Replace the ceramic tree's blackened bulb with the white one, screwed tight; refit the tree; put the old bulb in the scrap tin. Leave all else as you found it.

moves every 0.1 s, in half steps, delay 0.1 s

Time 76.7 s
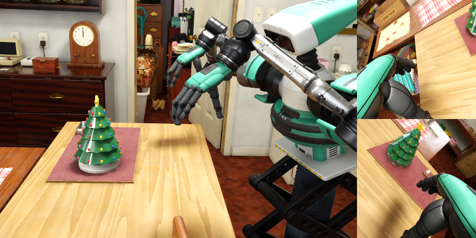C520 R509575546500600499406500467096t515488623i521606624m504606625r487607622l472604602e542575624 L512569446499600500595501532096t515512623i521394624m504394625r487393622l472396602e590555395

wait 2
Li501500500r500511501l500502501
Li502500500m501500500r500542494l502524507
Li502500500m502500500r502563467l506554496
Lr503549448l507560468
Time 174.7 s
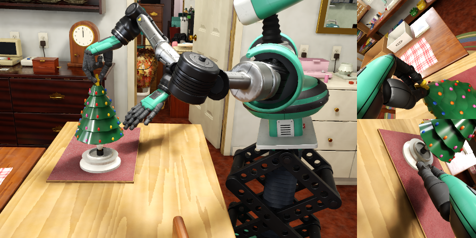C520 R479615539496600506422501437029t556604574i527644597m504654602r482645597l460623585e540592622 L438562501489599495598512515001t521461624i524443626m504449624r490457556l478459551e509544436

L500516498504526500500
L502516498502526500500
L502516498502526500500t497465482m500510495
L502516498504526500500
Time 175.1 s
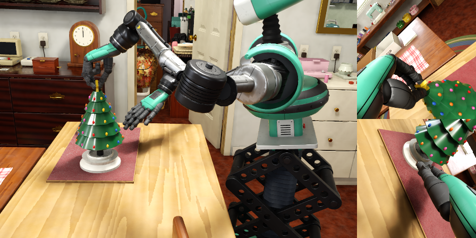C520 R479615539496600506422501437029t556604574i527644597m504654602r482645597l460623585e540592622 L438567501489599498599511496001t520461624i524443626m506448624r490457556l478458551e513547431

L502516498504526500500t497465481m499509495
L500516498504524500500i495522489m498508496
L500512500502522502500
L502510500502518502500
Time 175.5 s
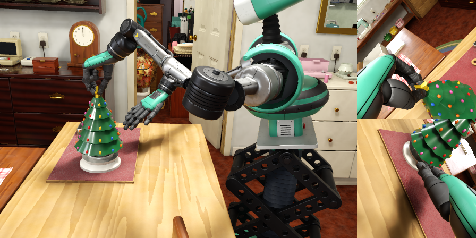C520 R479615539496600506422501437029t556604574i527644597m504654602r482645597l460623585e540592622 L438571500489599502597511477002t518462624i524445626m507447624r490457556l478459551e517549427

L502504500502514500500t499465481i496521490m498512494
L502502498502508498500
Li496519491m499515492
L502496500500502500500t503466482m500517491
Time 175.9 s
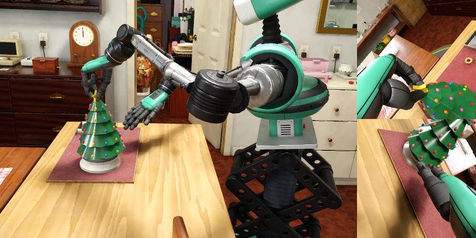C520 R479615539496600506422501437029t556604574i527644597m504654602r482645597l460623585e540592622 L438574500489599504594512467002t513462624i523446625m505444626r490457556l478458551e519551426

hold
Lt504465481i493515492m498517491
hold
L500496498t506464481i493513493m496516492
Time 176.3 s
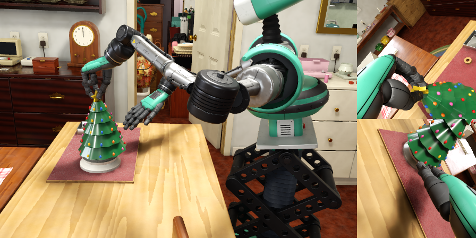C520 R479615539496600506422501437029t556604574i527644597m504653602r482645597l460623585e540592622 L438574500489599504593512467001t512462624i526450624m509443626r490457556l478459551e519551425

L496498496
L496502496t509465482i495512494m495518491
L496508496
L498510498500496500500t510465481m494519490
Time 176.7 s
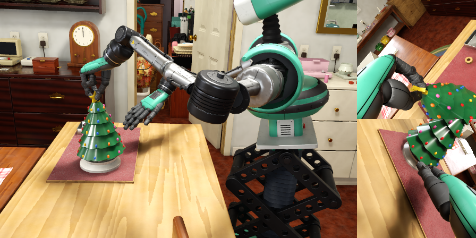C520 R479615539496600506422501437029t556604574i527644597m504654602r482645597l460623585e540592622 L437575500489599504594512467000t510461624i526451624m511442626r490457556l478458551e519551425

L500506500500494500500
L504502502500488502500t511464481i493512494
L506498502500482502500
L506496504500478500500
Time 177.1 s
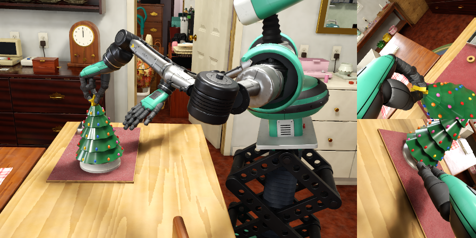C520 R479615539496600506422501437029t556604574i527644597m504654602r482645597l460623585e540592622 L436577499488599504595512471001t511462624i526450624m510442626r490457556l478459551e519551425

L506494504500474500500e490490507
L506494504500470502500
L504492504498470502500t511464481m495519490
L506494506498472500500
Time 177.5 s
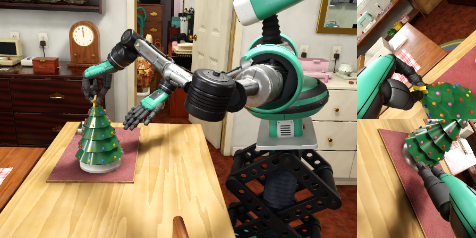C520 R479615539496600506422501437029t556604574i527644597m504653602r482645597l460623585e539592622 L437577500487599502599513490001t512462624i523448625m510443626r490457556l478459551e517550427

L506494504500470500500
L506496504500472502500t511464480i496518491m500517490
L504496502498474502500
L504496502498480500500m500514491
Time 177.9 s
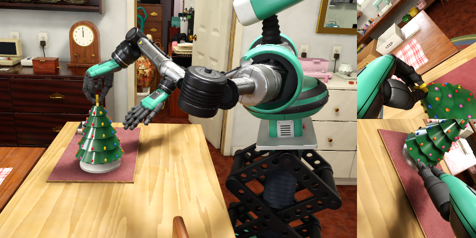C520 R479615539496600506422501437029t556604574i527644597m504653602r482645597l460623585e539592622 L438577501486599499598514511002t516462624i523445626m505446625r490457556l478458551e513550431

L504494504500484500500
L504496502500490502500t505464481m499513493
L504502500i498522490m502511494
L502504500
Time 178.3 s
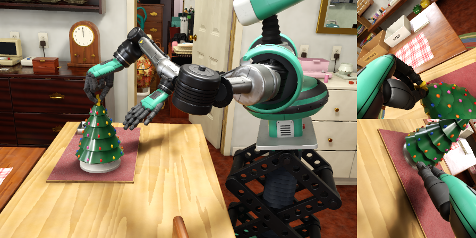C520 R479615539496600506422501437029t556604574i527644597m504654602r482645597l460623585e539592622 L438577501486599497596514523001t518462624i521443626m505448624r490457556l478458551e510549433

Lt502465481m498511494
hold
Lt502465481i497523489
hold
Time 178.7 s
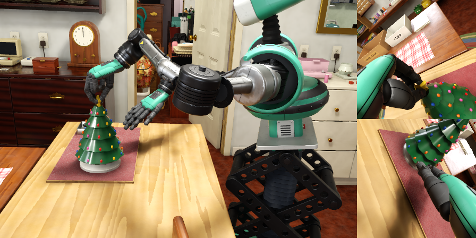C520 R479615539496600506422500437029t556604574i527644597m504654602r482645597l460623585e539592622 L438578501486599497596515523001t519461624i522443626m505448624r490457556l478459551e510549433

L502498502500502498500t500465481m500510494
L502498502500506498500
L502496502500514500500
L502496502500522500500
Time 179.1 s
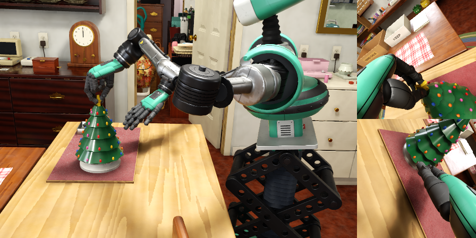C520 R479615539496600506422501437029t556604574i527644597m504654602r482645597l460623585e539592622 L439578501487599497597514522001t519462624i525443626m507447624r490457556l478459551e510549433

L502496500500528500500t498465481m498510495
L502496500500532500500
L502498500502532500500
L500498500502534502500
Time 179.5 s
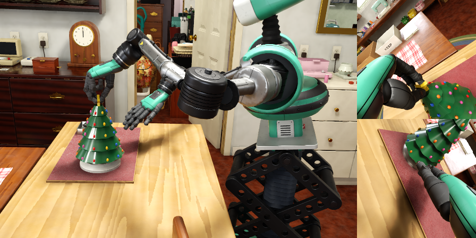C520 R479615539496600506422501437029t556604574i527644597m504653602r482645597l460623585e539592622 L439578501486599499599514503001t518462624i525444626m505446625r490457556l478458551e514550430

L502498500502530502500i494521490m500514492
L502498500500524500500
L502498500500518500500
L500500500500512500500
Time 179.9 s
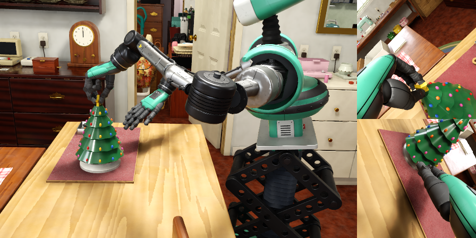C520 R479615539496600506422500437029t556604574i527644597m504654602r482645597l460623585e539592622 L439578501486599502597514482001t517461624i525444626m506445625r490457556l478458551e518551426

hold
L502500502t500466481m499513493
hold
hold
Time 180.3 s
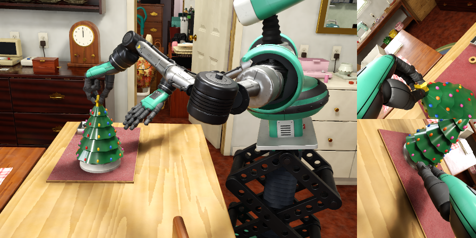C520 R479615539496600506422500437029t556604574i527644597m504653602r482645597l460623585e539592622 L439578501486599503596514477002t516462624i526445626m505445625r490457556l478459551e518551426

Lt500465482m502514493
L502496500
hold
Lm497511495
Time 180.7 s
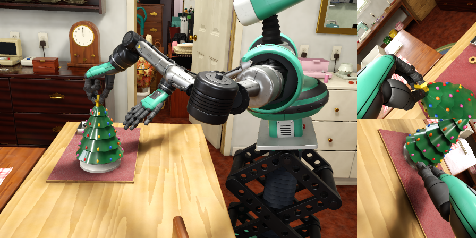C520 R479615539496600506422501437029t556604574i527644597m504654602r482645597l460623585e539592622 L439578501486599503596514477002t516462624i526445626m509445625r490457556l478459551e518551426

hold
L500500502t499478491i496512495m498506497
L500502502t500496499i499502499m501502499
L502504502t501501500i500499500m501501499
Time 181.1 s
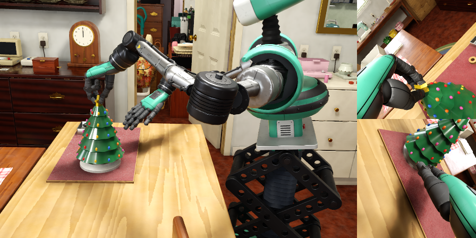C520 R479615539496600506422501437029t556604574i527644597m504654602r482645597l460623585e539592622 L439578501486599503596514477002t516462624i526445626m508444625r490457556l478458551e518551426

Lt501502500i500498500m501500499
R500498504 L502498500t501502500i500498500m501499499
R497496512 L500488500t501502500i500498500m501498500
R494490526 L500472500t500506500i500493500m500493500r500502502l500501502
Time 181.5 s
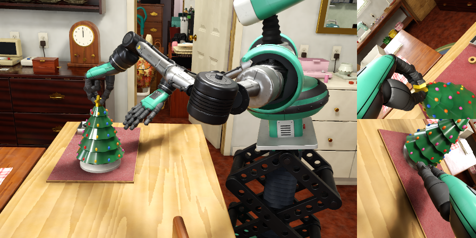C520 R479615539496600506422501437029t556604574i527644597m504653602r482645597l460623585e539592622 L439578501486599503596514477007t516465625i526443626m510443625r490457556l478459551e518552426

R493486542 L502450500t499511500i499489500m498488500r500501504l500501503
R491482554 L510434499t499514500i499485500m498486500r500503504l501502506
R488480559 L530426494t499516500i499484500m498484500r500501506l500500504
R486480561 L549430489t499513500i499487500m498487501r500500504l500500502
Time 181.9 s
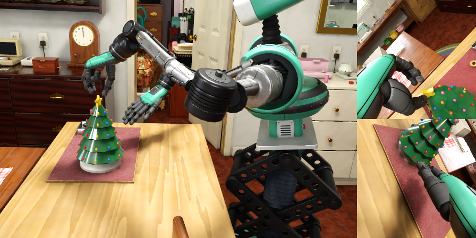C520 R477612547495600506422500437029t556604574i527644597m504654602r482645597l460623585e542591627 L439569501486599503596514477029t516475625i525431626m509431625r490459559l478460554e517550427

R488480559 L559446486m498492500r500500504l500500502
R491482552 L555464485m499497500
R492486538 L539480490r500500502
R495492522 L522490493l501500501
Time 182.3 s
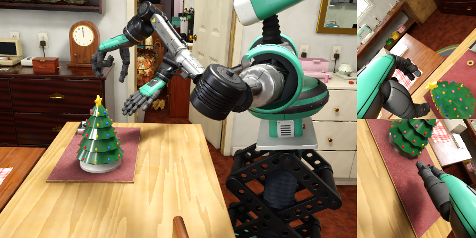C520 R475608559495600506422500437029t556604574i527644597m504654602r482645597l460623585e545588634 L450557499485599503596515477055t515488625i524419626m506418625r490460565l478460558e521548424

R497496510 L510496497r500500501l501500501
hold
Ll500501501
hold
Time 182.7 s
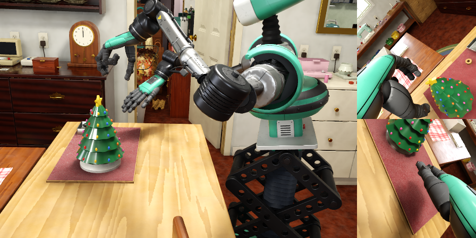C520 R474607562496600506422500437029t556604574i527644597m504654602r482645597l460623585e546588635 L453556498486599503596514477055t515489625i524419626m506418625r490460566l479461559e523548423

hold
hold
L498500500
hold
L500500500
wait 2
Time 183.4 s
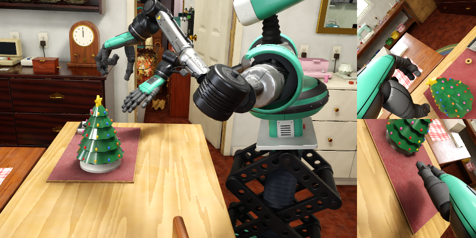C520 R474607562496600506422500437029t556604574i527644597m504654602r482645597l460623585e546588635 L453556498486599503596514477055t515489625i524419626m506418625r490460566l478461560e523548423

hold
hold
hold
hold
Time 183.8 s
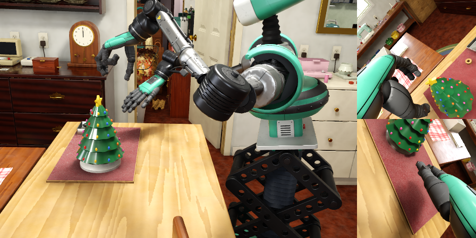C520 R474607562496600506422500437029t556604574i527644597m504654602r482645597l460623585e546588635 L453556498486599503596514477055t515489625i524419626m506418625r490460566l478461560e523548423

hold
hold
hold
hold
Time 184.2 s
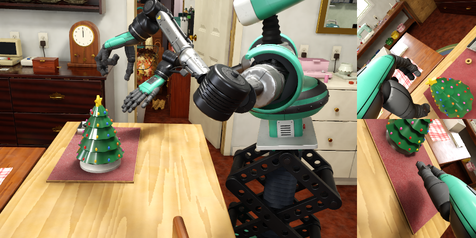C520 R474607562496600506422500437029t556604574i527644597m504653602r482645597l460623585e546588635 L453556498486599503596514477055t515489625i524419626m506418625r490460566l478461560e523548423

done
